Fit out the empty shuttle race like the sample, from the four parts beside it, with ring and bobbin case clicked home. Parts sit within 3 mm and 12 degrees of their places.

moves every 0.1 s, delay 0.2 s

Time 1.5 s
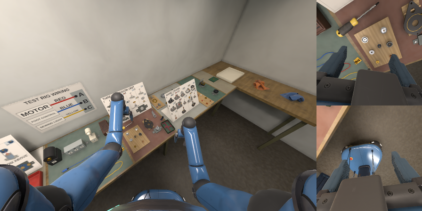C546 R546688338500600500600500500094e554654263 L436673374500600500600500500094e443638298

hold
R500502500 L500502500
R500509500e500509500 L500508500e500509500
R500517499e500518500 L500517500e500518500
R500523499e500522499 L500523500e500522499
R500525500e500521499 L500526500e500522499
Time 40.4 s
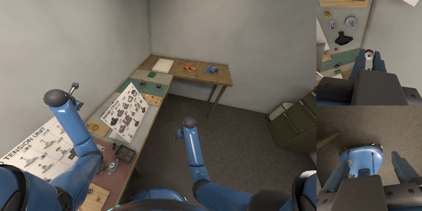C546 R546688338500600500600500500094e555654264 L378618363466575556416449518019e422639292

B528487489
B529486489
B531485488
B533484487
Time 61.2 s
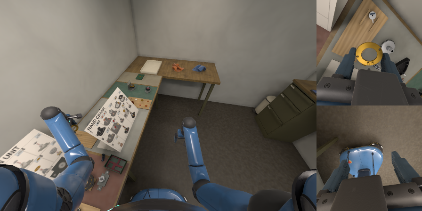C546 R546688338500600500600500500094e554654263 L354658348480595524491474596057e414640281

L508460504499535519500
L508459504497535520500
L507459504496534521500
L506461504496533523500
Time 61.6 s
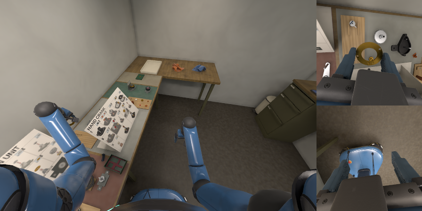C546 R546688338500600500600500500094e554654263 L358640349470588537550481585057e415640283

L506465503496531523500
L505474502495525520500
L503482502496518515500
L501491501498510508500
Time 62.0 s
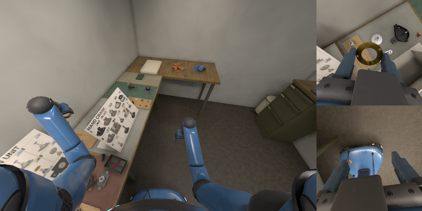C546 R546688338500600500600500500094e554654263 L361623351462579548585510551057e415639284

hold
hold
hold
hold
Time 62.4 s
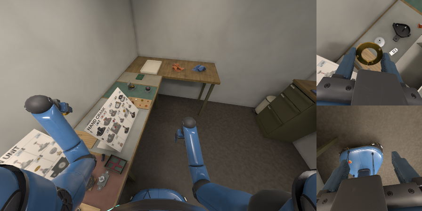C546 R546688338500600500600500500094e554654263 L361620351460577550589521540057e415639285

hold
B502499499
B506498498
B509496498
B511495497
B514494496
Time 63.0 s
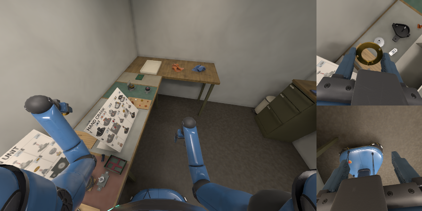C546 R546688339500600500600500500094e555655264 L361620351460577550589521540057e415639286

L501499501500500501500 B517493495
B519492494
B521491493
B523490493
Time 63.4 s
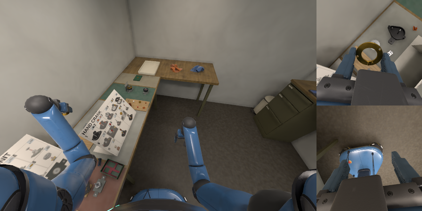C546 R546688338500600500600500500094e555654264 L361620351460576550589521540057e416639286

B525489492
B527489492
B530488491
B532487490
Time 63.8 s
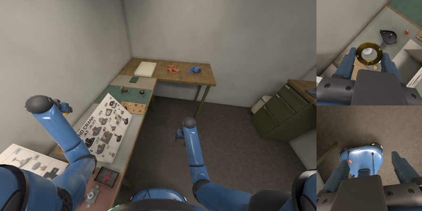C546 R546688338500600500600500500094e555654264 L361620351459576550589521540057e416639287

B533486490
B534485490
B535485489
B536485489
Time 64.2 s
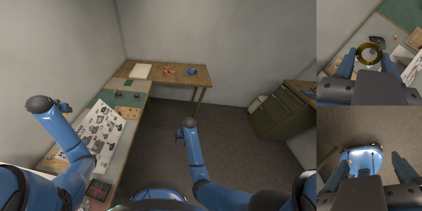C546 R546688338500600500600500500094e556654264 L361620351459576550589521540057e416639287

B537484489
B538483488
B538484488
B538484488
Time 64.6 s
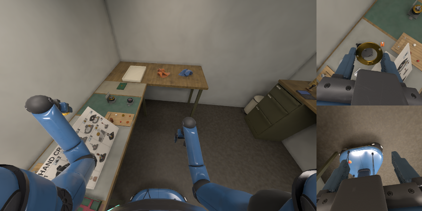C546 R546688338500600500600500500094e556654265 L361620351459576550589521540057e416639287

B538484488
B538483489
B538484489
B537484489
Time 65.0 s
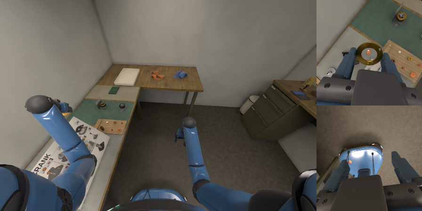C546 R546688338500600500600500500094e556654264 L361620351459576550589521540057e416639287

B537485488
B536485489
B534485490
B532486490
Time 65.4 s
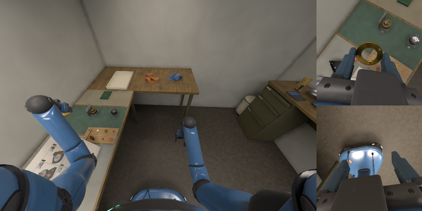C546 R546688338500600500600500500094e555654264 L361620351459576550589521540057e416639287

B531487490
L500499498 B530488491
B528488492
B525489492
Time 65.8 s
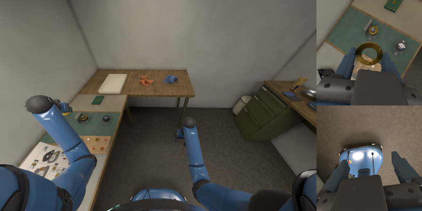C546 R546688338500600500600500500094e555654264 L361620351459576550589521540057e416639286

B523490493
B521491494
B519492494
B516493495
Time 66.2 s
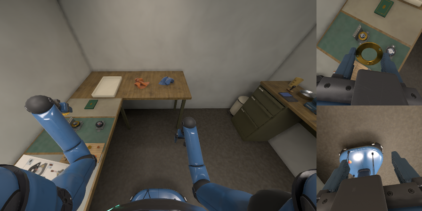C546 R546688338500600500600500500094e555654263 L361620351459576550589521540057e415639285

B514495496
B511496497
B508497497
B505497498
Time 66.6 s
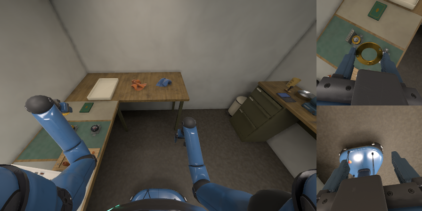C546 R546688338500600500600500500094e554654263 L361620351459576550589521540057e415639285

B503498499
hold
hold
hold
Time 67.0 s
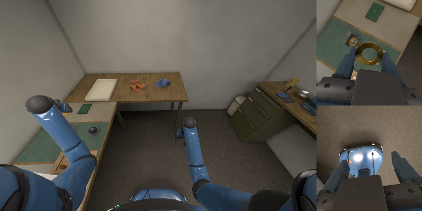C546 R546688338500600500600500500094e554654262 L361620351459576550589521540057e415639284

hold
hold
hold
L501501500499501500500
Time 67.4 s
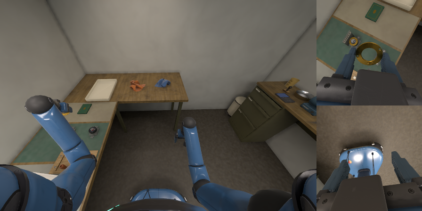C546 R546688338500600500600500500094e555654263 L361620351459576550589521540057e415639285

L501507501495506502500
L501515503490513505500
L501525505484521507500
L502533506480526508500
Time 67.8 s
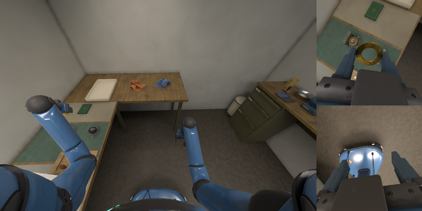C546 R546688338500600500600500500094e554654263 L361622352461578549591526532057e415639285

L503537507480529508500
L503539508481530507500
L503539508482531506500
L503539507482532506500
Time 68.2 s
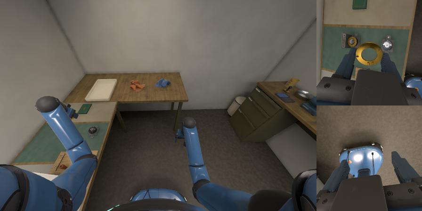C546 R546688338500600500600500500094e554654262 L362638355470587538591539484057e417640285

L503539507483532505500
L503538508484533503500
L503538508485533501500
L503538507486533501500
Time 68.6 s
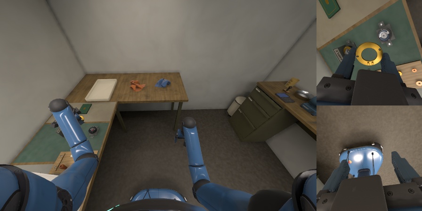C546 R546688338500600500600500500094e554654263 L363656358479594526567533434057e417639287

L502538507487534500500
L502536507488534498500
L503530505489535497500
L503523501490534497500
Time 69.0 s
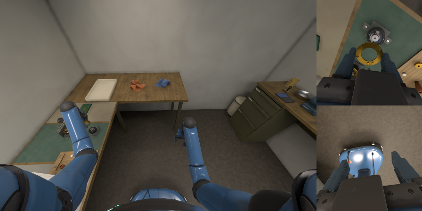C546 R546688338500600500600500500094e554654263 L364673362490599513524515404057e414634292

L502515499492528496500
L501509499495521497500
L501506499497512498500
L501505499
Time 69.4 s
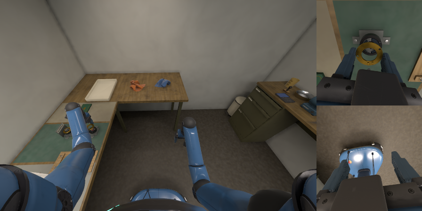C546 R546688338500600500600500500094e554654262 L365683362499600501478501402057e411629296

hold
hold
hold
hold
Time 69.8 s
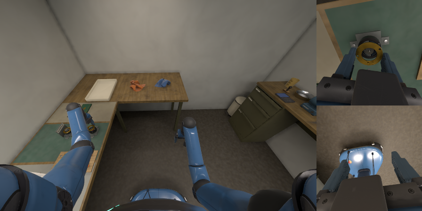C546 R546688338500600500600500500094e554654263 L366685362500600500471500404057e411628297

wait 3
L500505499
L500511499501499501500
L501511499
L501508499500500500500
L500506499
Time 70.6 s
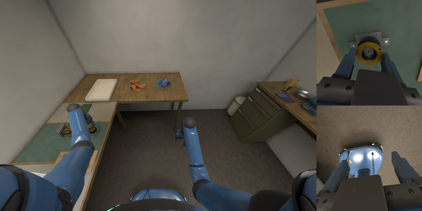C546 R546688338500600500600500500094e554654263 L366688362499600500472500404057e412629296

L500505500
L500503500
hold
hold
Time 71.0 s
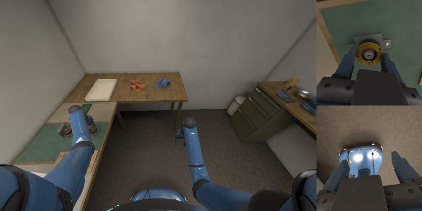C546 R546688338500600500600500500094e554654263 L366690362500600500472500404057e411629296

L500504500
L500507500
L500510499
L500512499
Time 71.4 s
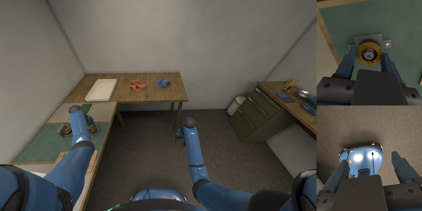C546 R546688338500600500600500500094e554654263 L365690363500600500472500404057e411629297

hold
hold
L500506499
L500502499
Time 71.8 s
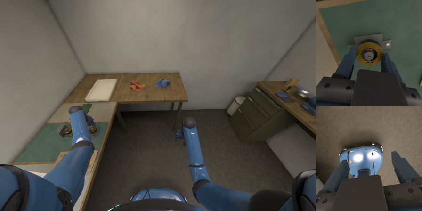C546 R546688338499600500600501500094e554655263 L365691363499600501472500404057e410629297

L500499499
L500497499
hold
hold
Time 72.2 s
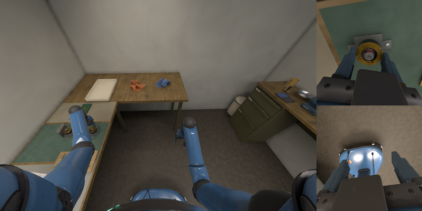C546 R546688338500600500600500500094e555654262 L366690362500600500472500404057e412630296

L500497499500500500510
L500497499500500500508
hold
hold
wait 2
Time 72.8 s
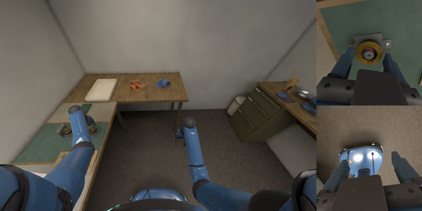C546 R546688338500600500600500500094e554654263 L366690362500600501472500404067e412630296

L500495501
L500486501
L500474499501496501475
L500464497504488503500
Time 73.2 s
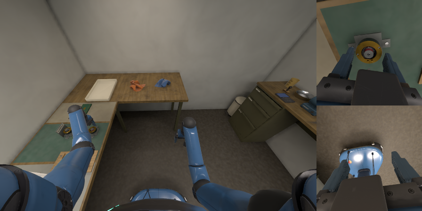C546 R546688338500600500600500500094e554654262 L366687362500600501472500404065e412629296

L498457495508480504500
L497455493511472505500
L496455492514468505500
L496455491515467504500
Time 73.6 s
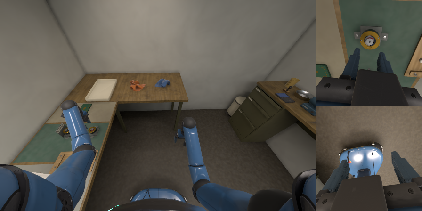C546 R546688338500600500600500500094e554654263 L365669360492599511501511401040e414634292

L496454491516467502500
L496454492518468501500
L496454492519469499500
L496454492520469498500
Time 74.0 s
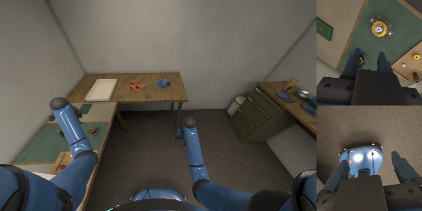C546 R546688338500600500600500500094e554654263 L363648356477593528546536419040e416638287

L496455491520470496500
L497456492521472495500
L497462494520475495500
L498473496517481495500
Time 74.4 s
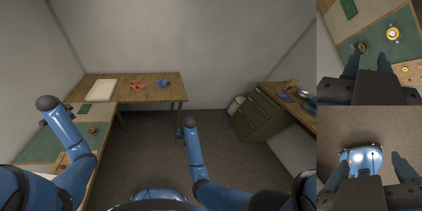C546 R546688338500600500600500500094e554654263 L362628353465583543577552462040e415639286

L498484497511488497500
L499494499505495499500
hold
L500500500
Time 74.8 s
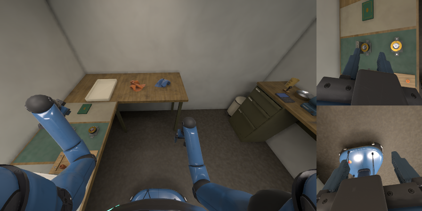C546 R546688338500600500600500500094e554654263 L361620352459576550584552488040e415639285

hold
B498501500
B493502499
B486504498
B478506497
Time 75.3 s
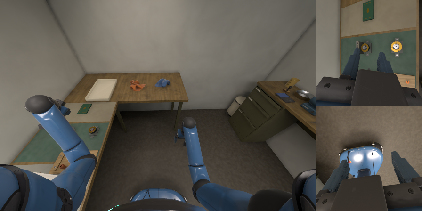C547 R546688338500600500600500500094e554654262 L361620351459577550584553488040e415639284

B470509496
B463511495
B458513494
B453514493
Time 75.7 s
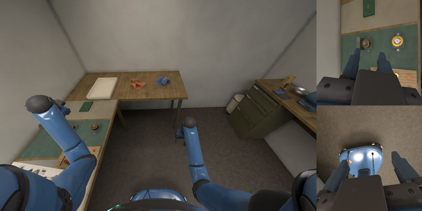C547 R546688338500600500600500500094e554654262 L361620351459577550584553488040e415639284

B448515492
B444517492
B441518492
B438519491
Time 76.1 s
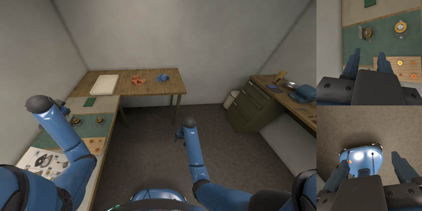C547 R546688338500600500600500500094e554654262 L361620351459577550584553488040e415639284

B435520490
B434520490
B435520491
B435519491
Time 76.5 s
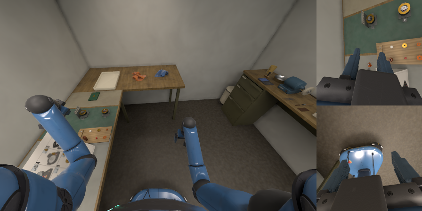C546 R546688338500600500600500500094e554654263 L361620352459576550584553488040e415639285

B436519491
B439518491
B443518492
B446516492
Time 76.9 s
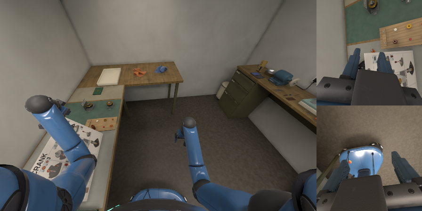C546 R546688338500600500600500500094e554654263 L361620352459576550584553488040e415639285

B451515493
B456513494
B462511494
B469509495
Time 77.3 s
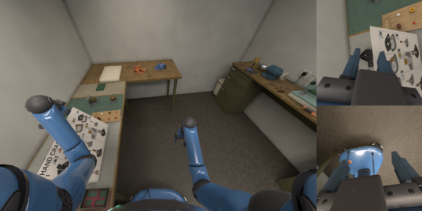C546 R546688338500600500600500500094e555655263 L361620352460576550584553488040e415639285

B476508497
B482505498
B489503498
hold
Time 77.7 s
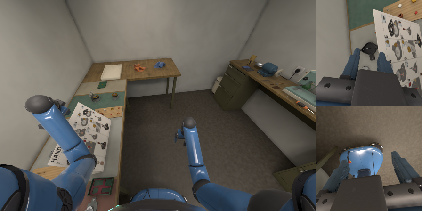C546 R546688338500600500600500500094e555655263 L361620352460576550584553488040e415639286

hold
hold
hold
hold
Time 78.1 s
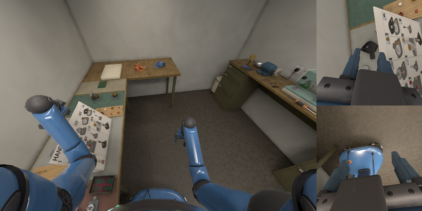C546 R546688338500600500600500500094e554654262 L361620351460576550584553488040e415639284

hold
L497488496506495499500
L494478492512489497500
L488478479514485494500
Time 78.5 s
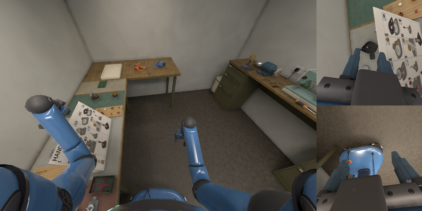C546 R546688338500600500600500500094e554654263 L361618351458575552585552493040e415639285

L481481466514482490500
L476488458514480489500
L474494455514480489500
L474499455512480489500
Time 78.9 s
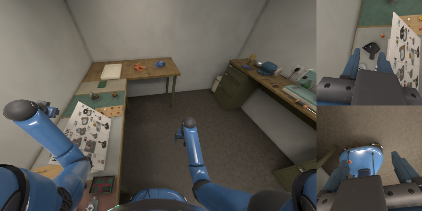C546 R546688338500600500600500500094e554654262 L353610337453569555588539526040e409639279

L474503455511480489500
L474510457509479488500
L473517460507479486500
L473524463506479484500
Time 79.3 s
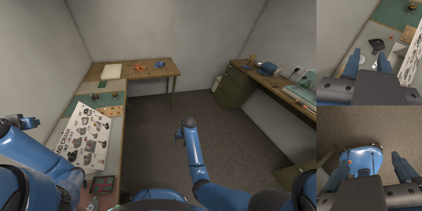C546 R546688338500600500600500500094e554654263 L341612318448568552579517558040e405642268

L474530465506478484500
L475535469504477482500
L477539473503476480500
L479542477502475479500
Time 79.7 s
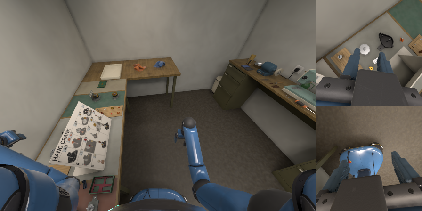C546 R546688338500600500600500500094e554654263 L330625302451577541556492582040e404643260

L480544480501475479500
L481544482499475479500
L482545483498473479500
L483545484498473479500
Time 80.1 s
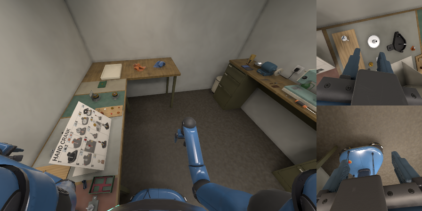C546 R546688338500600500600500500094e554654263 L321644292466590526516478596040e400641258

L483546484497473480500
L483545485495472482500
L484545486494472485500
L485544488495472489500
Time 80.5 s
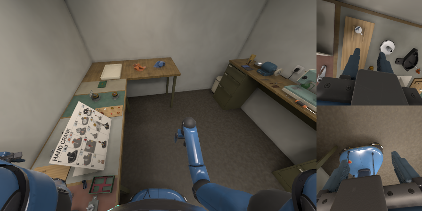C546 R546688338500600500600500500094e554654263 L313665285488599511468485594040e392635259

L487542490495473493500
L492534493496477496500
L497523496497483498500
L499511498498491500500
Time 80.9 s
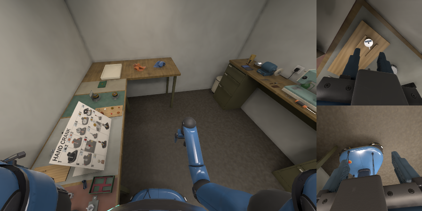C546 R546688338500600500600500500094e555654263 L308684281500600502432499574040e385629259

hold
hold
hold
hold
